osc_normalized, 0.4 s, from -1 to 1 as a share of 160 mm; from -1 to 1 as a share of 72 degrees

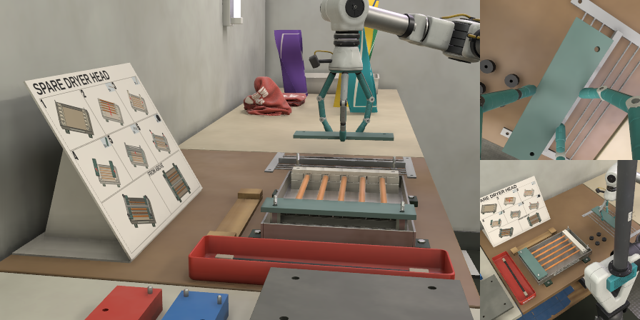R 473 -366 66, 0 0 -100, 3 -100 0, 68, tips 0 -46 200, 31 20 199, -32 20 199. Camera 368 1149 325, 22 -95 -21, -97 -23 0

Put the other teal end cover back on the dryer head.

[-0.053, 0.650, 0.066, 0.000, 0.000, 0.000, 0.40, 0.000, 0.000, 0.000, 0.000, 0.000, 0.000, 0.000, 0.000, 0.000]
